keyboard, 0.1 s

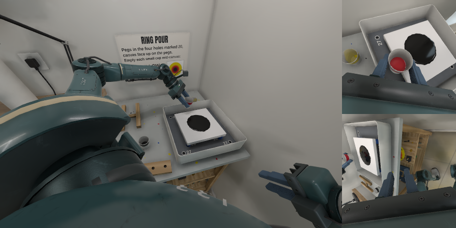R 262 338 106, -18 80 57, 46 58 -67, 26. L 95 374 506, 65 72 -24, -36 1 -93, 46. Base. Head 47 42. Camera 494, 0 67 74, 100 0 0

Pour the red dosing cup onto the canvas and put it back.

L> d7 s20 e4 j1 x3
